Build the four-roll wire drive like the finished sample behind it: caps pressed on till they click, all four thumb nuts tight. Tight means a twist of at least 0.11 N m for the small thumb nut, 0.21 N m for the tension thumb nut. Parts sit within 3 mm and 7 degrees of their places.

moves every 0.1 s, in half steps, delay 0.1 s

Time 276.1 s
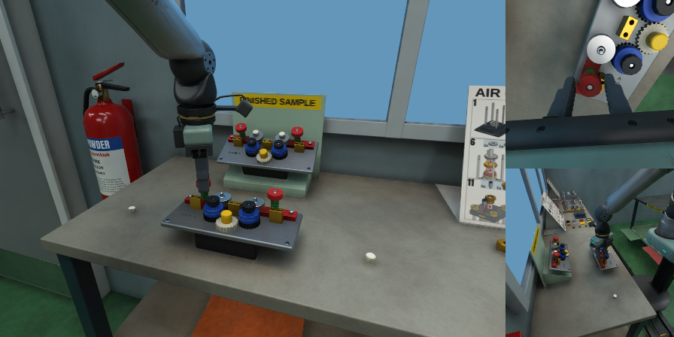C523 R474567377500600500525500403036e445455310

R500500500500394500500
R500498500500394500500
R500498500500394500500
R500500500500394500500
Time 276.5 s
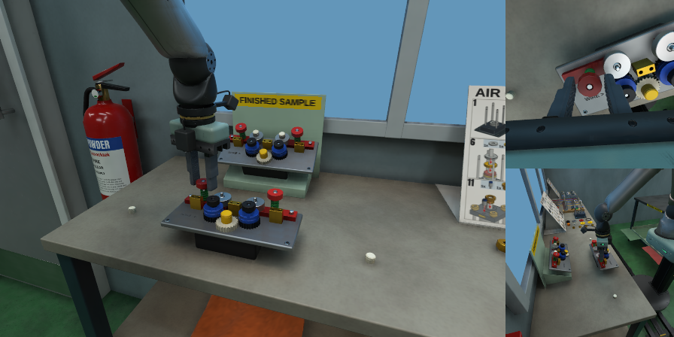C523 R474567377500600501588500453036e453453308

R500500500500394500500e526496497
R500500500499394498500
R500502500499394498500
R502500499500394500500
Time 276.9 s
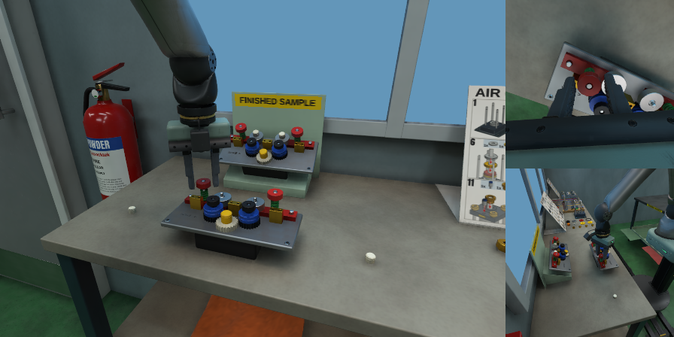C523 R474567377500600500595500533036e460451308

R500500500500394500500
R500500500500394500500
R500500500500394500500
R500500500500394500500
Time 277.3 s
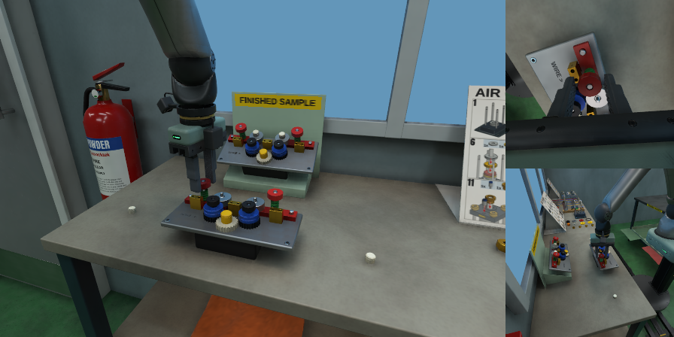C523 R474567377500600500540500592036e468451307

R500500500500392500500
R500500500500392500500e526502497
R500500500500402500500
R500500500500418500500
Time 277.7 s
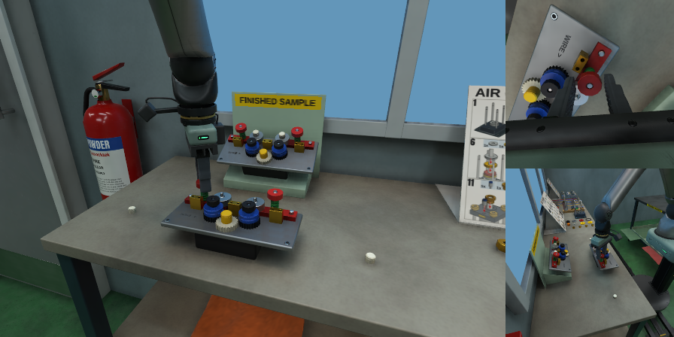C523 R474567377500600500460500591036e475451307

R502500499500442500500
R500500500500474500500
hold
hold
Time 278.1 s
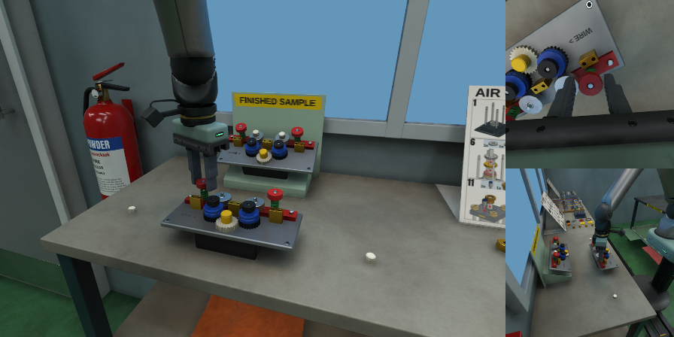C523 R474567377500600500424500565036e478452306

R500500500500502500483
hold
hold
hold
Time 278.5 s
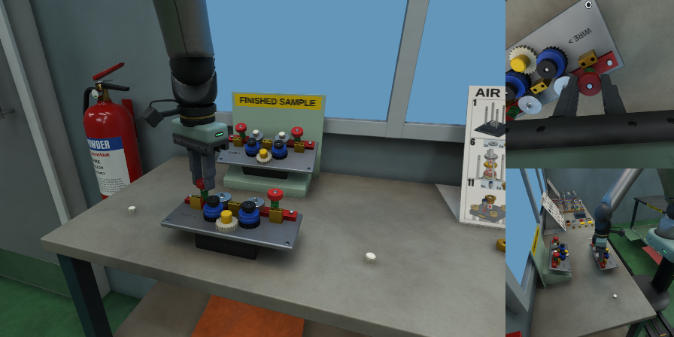C523 R474567377500600500425500566027e478452306

R500500500500516500500
R500500500500544500492
R500500500500572500500
R500500500500594500500
